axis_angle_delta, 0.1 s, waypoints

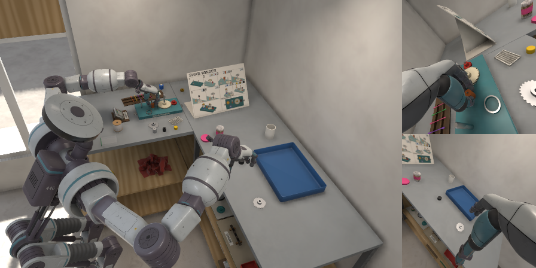R 661 -496 315, 0 0 -100, 100 0 0, 119, tips 21 -14 152, 30 130 154, 6 130 155. L 799 443 53, 2 0 -100, -99 16 -2, 13, tips 21 -41 152, 34 -74 154, 9 -76 154. Base. Camera -129 -1147 1387, 49 57 -66, 78 -63 4

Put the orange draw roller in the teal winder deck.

right position: 0.0 0.0 0.0
left position: 0.0 0.0 0.0; rotation: -0.18 0.98 0.03 0.5; gripper: 0.1; thumb: 0.0 -0.1 0.0; middle: 0.0 0.0 0.0
base: 0.0 0.0 0.0
